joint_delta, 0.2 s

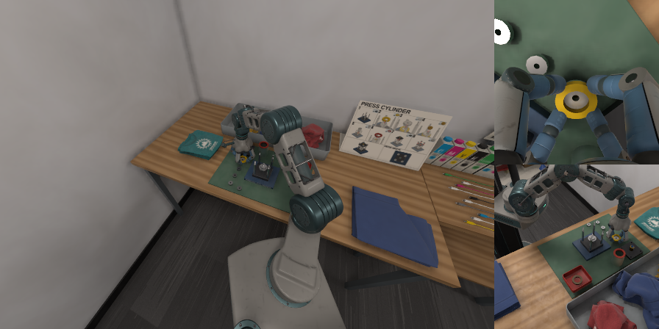R joints 33 -52 45 79 0 56 52, 643 61 41, 0 0 -100, 84 -55 0, 41, tips 0 -30 157, 30 0 157, 0 30 158, -30 0 158. Torso joints 585. Base. Camera 16 149 733, 64 -12 -76, -18 -98 0

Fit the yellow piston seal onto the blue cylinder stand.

R498503484498500518499485t500510496i485500494m500484493r516500494 B500500500
